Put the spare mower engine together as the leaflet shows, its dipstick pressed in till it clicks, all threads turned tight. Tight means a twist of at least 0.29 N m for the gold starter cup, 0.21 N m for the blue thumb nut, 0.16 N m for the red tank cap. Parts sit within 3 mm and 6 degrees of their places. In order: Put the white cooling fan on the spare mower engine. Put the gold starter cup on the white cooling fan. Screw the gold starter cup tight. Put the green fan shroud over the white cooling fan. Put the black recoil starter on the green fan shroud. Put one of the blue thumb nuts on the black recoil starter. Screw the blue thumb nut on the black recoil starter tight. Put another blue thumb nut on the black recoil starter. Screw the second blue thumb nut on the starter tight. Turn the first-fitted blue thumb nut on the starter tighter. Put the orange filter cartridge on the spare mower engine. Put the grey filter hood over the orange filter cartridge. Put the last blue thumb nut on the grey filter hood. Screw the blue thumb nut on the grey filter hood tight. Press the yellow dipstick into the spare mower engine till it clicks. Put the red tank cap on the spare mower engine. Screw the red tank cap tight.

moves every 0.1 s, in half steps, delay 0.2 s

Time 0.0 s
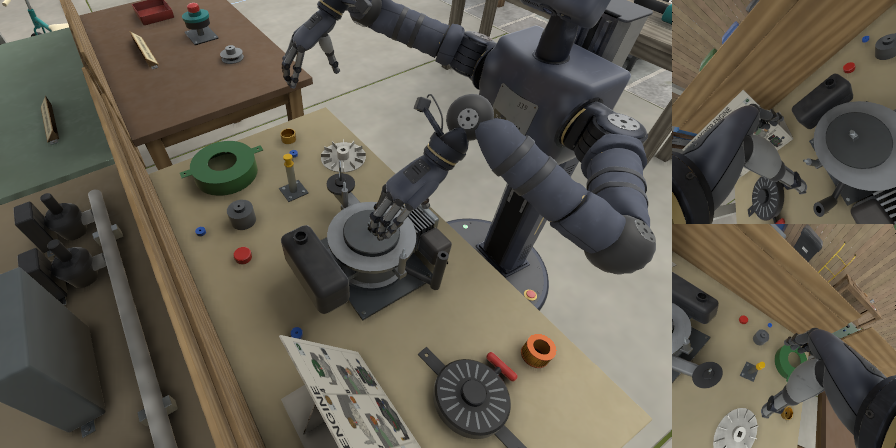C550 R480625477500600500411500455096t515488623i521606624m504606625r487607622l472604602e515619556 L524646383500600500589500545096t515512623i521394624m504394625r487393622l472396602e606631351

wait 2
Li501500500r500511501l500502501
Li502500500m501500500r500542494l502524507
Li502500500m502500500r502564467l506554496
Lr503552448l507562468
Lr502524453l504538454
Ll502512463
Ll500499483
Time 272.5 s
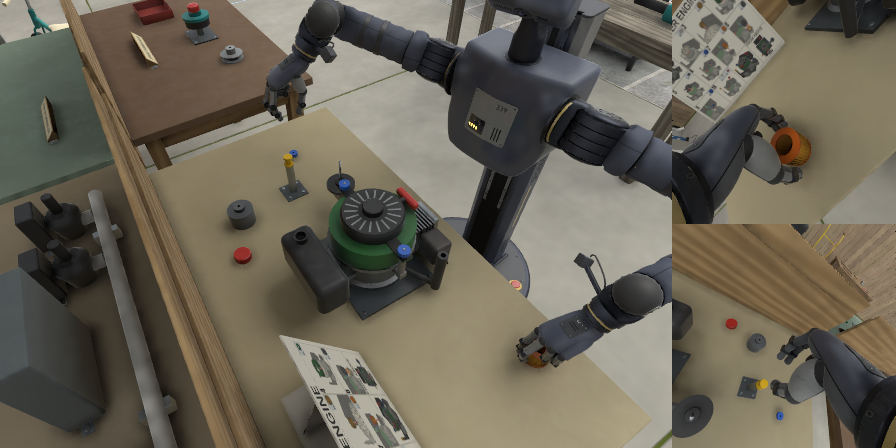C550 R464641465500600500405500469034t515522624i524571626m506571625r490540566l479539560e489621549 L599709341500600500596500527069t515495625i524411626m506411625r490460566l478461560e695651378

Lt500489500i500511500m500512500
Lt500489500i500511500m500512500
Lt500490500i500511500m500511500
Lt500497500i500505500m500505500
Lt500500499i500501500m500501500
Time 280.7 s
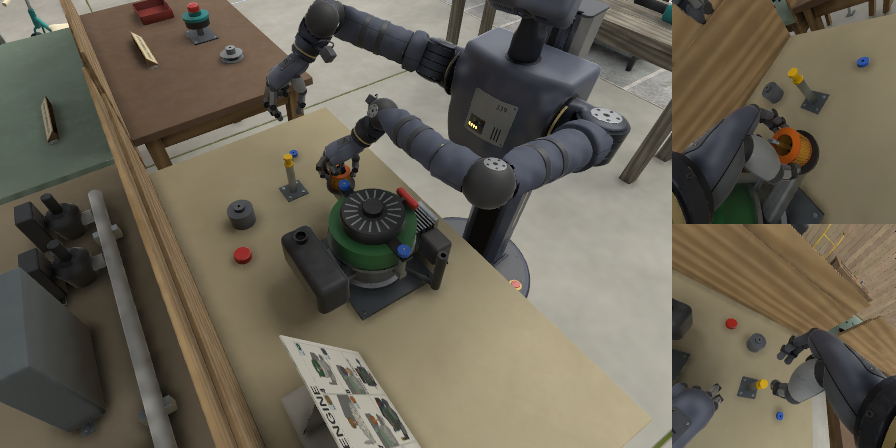C550 R464641465500600500405500470034t515522624i524571626m506571625r490540566l479539560e489621549 L493685456498600500600502501057t515490624i524418625m506419625r490458556l478458551e564632388

R460546484500494500500t500477500i500523500m500523500 L500458498r500500503l501502505
R445564475500490500500t500479500i500521500m500521500e493518493 L501444494r500500502l501502503
R436572472500490500500t500486500m500513500 L511436483500496500500r500500502l501501503
R434574471500490500500 L531438460500490500500r500500502
R434576469500490502500 L546444440500488498500r500500502l500500501e542466454
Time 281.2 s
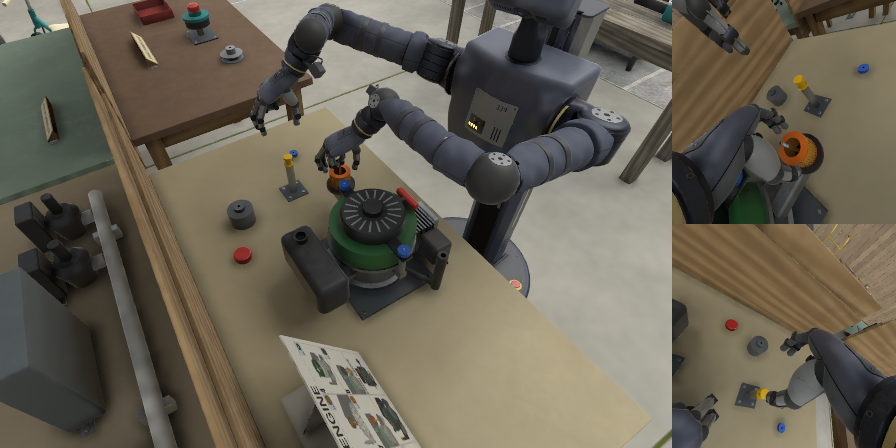C550 R455650461500600500406500465077t515501624i524593626m506593625r490540566l479539560e488624548 L494676456498600500600502501063t515492624i524415625m506415625r490460562l478461558e565628388

R436576470500490502500 L552446429500486498500r500500502l500500501e553462448
R436576472500488502500 L552446427500486500500
R434576471498488502500 L552446429500486500500r500500501
R434576471498490502500 L554446429498486498500
R436574472500490502500 L554446427498486498500
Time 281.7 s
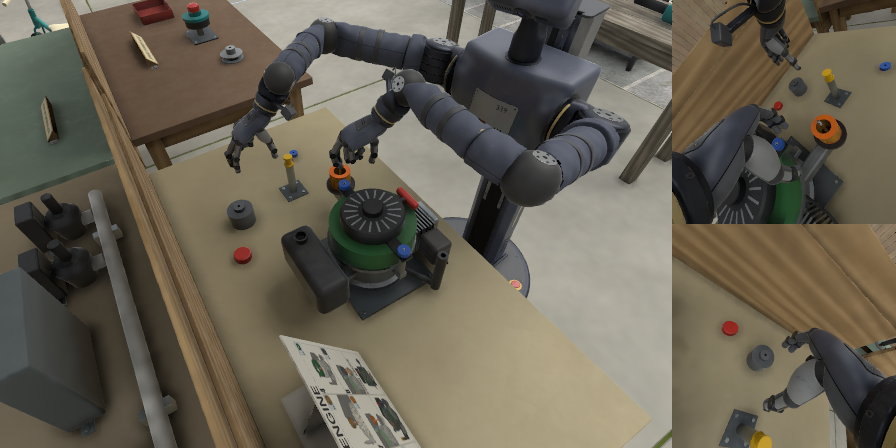C550 R437671453500600501410501456088t515495624i524598625m507598625r490540566l479539560e484631540 L505660440498600500599502513063t515492624i524415625m506415625r490460565l479461559e577619376

R447568476500492502500e490526458 L552446427500486498500
R468560485e494522473 L552448427500486498500
R485548494498498502500e498516488 L554450429500486498500
R494530499 L556456430500486498500
R500514500 L554462426498486500500e575490471
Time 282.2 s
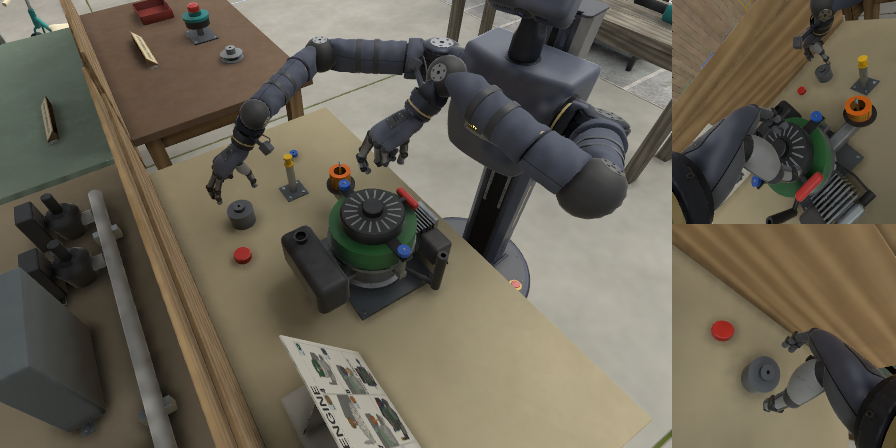C550 R422691446500600501414500449088t515495624i524598625m506598625r490540566l479539560e482639530 L520645420499600500596501526063t515492624i524415625m506415625r490460566l479461560e595613364

R500504498500500500500 L555472422498486500500
L559486420500486498500
L559496420500486498500
L559504418500486498500
L559508418500486500500
